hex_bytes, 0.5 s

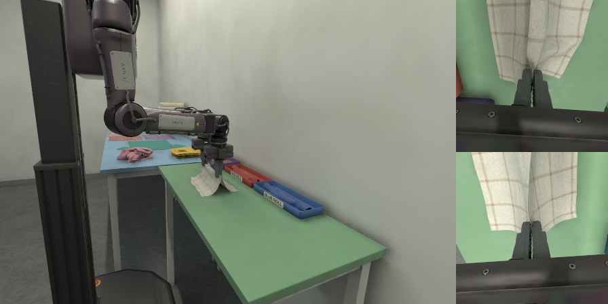R -29 289 917, 2 100 2, 92 -3 40, 2. L -103 288 1085, 3 100 1, -92 3 -40, 3. Base. Camera 365, 1 21 98, 100 -3 0

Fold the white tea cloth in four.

82B89A6096FA7F57ECFC37DD7706099137F77E4FC0800800800
